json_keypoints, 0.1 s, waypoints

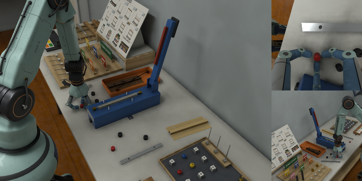R 253 193 4, 0 0 -100, 100 0 0, 29, tips 0 -22 133, 19 12 133, -20 11 133. Base. Camera 13 -769 863, 39 68 -62, 87 -49 0
{"arm": {"points": [252.9, 192.5, 123.8, 228.4, 192.7, 3.8, 277.3, 192.6, 3.8], "thumb": [0.0, -22.3, 132.6], "index": [19.3, 11.5, 132.6], "middle": [-19.6, 11.3, 133.1]}, "base": [0.0, 0.0, 0.000]}

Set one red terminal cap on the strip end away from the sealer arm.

{"arm": {"points": [253.2, 193.1, 120.8, 229.3, 193.1, 0.8, 277.5, 193.3, 0.8], "thumb": [0.0, -22.0, 132.6], "index": [19.1, 11.3, 132.6], "middle": [-19.1, 10.9, 133.0]}, "base": [0.2, 0.0, 0.000]}
